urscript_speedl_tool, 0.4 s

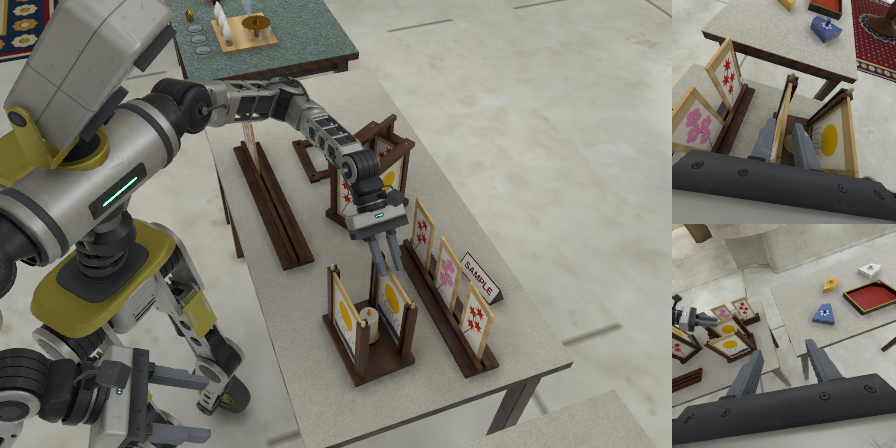R -169 690 320, 81 57 14, 17 0 -98, 59. L 110 911 717, 29 68 -67, -92 0 -40, 24. Base. Camera 1860, 0 74 67, 100 0 0

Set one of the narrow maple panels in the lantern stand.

speedl(in_tool([0.000, 0.000, 0.000, 0.00, 0.00, 0.00]), a=5) # right
rq_move(118) # right
speedl(in_tool([0.070, -0.047, -0.066, 0.00, 0.01, 0.03]), a=5) # left
rq_move(190) # left
set_base([0.000, 0.000, 0.000])
